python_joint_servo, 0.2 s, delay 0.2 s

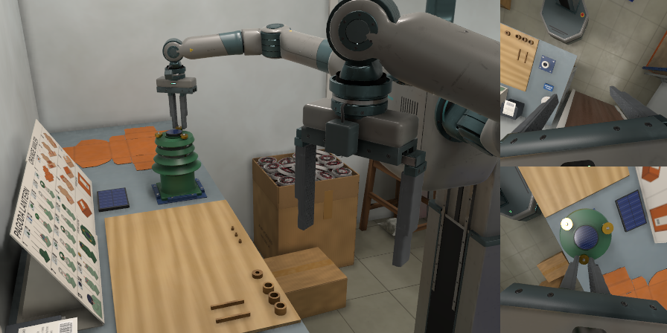R joints 108 75 -115 66 -83 86 -69, 537 -734 230, 0 0 -100, 86 -51 0, 22. L joints 126 72 -100 106 -72 110 -111, 478 476 438, 0 0 -100, -54 84 0, 128. Torso joints 765. Base. Camera 748 1001 770, -24 -90 -38, -96 26 -2
right.servo_j([1.893, 1.304, -2.002, 1.157, -1.444, 1.495, -1.203])
right.gripper.move(0.022)
left.servo_j([2.199, 1.261, -1.737, 1.857, -1.260, 1.923, -1.930])
left.gripper.move(0.128)
torso.move(0.765)
base.move(0.000, 0.000, 0.000)

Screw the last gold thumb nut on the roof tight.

right.servo_j([1.928, 1.308, -2.046, 1.180, -1.437, 1.488, -0.320])
right.gripper.move(0.000)
left.servo_j([2.200, 1.260, -1.736, 1.854, -1.259, 1.925, -1.930])
torso.move(0.764)
base.move(0.000, 0.000, 0.001)
